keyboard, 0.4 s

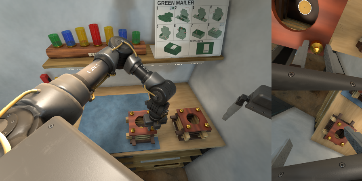R 319 295 137, 0 100 0, -73 0 68, 110. L 95 594 284, 0 100 0, 99 0 17, 33. Base. Head 32 46. Camera 763, 0 72 70, 100 0 0

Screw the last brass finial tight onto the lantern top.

L> a1 q48
